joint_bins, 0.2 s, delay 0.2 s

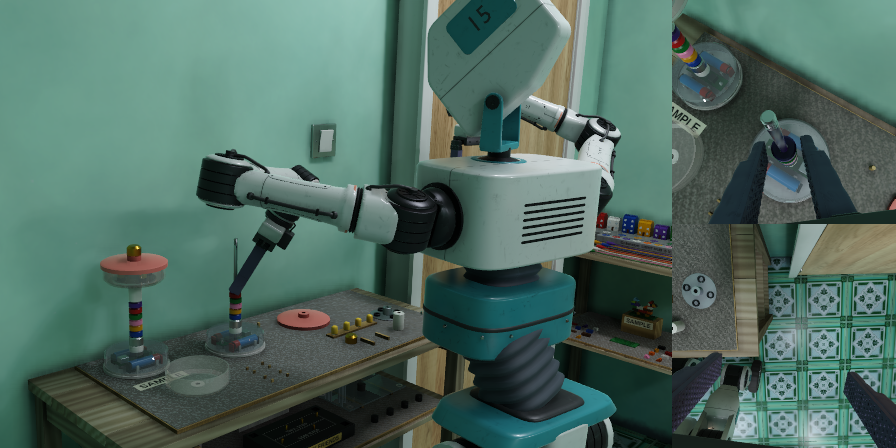R joints 122 58 -93 98 -69 111 -137, 420 -320 316, 0 0 -100, 0 -100 0, 128. L joints 106 51 -107 116 -111 93 -65, 489 311 150, 32 38 -87, 77 -64 0, 36. Torso joints 363. Base. Camera -855 1059 621, 78 -58 -21, -59 -81 3

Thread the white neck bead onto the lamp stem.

128 128 128 128 128 128 128 255 127 115 138 132 142 127 127 71 128 128 128 128
